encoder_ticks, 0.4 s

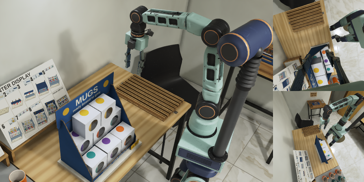R joints -7 3 -16 99 1 77 -86, 431 -55 425, 1 0 -100, -97 23 -1, 60. Torso joints 443. Base. Camera -36 1201 1388, 25 -72 -64, -91 -40 9
1971,2085,1872,3180,2062,2924,1073,60,443,0,0,2048

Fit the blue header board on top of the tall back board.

done
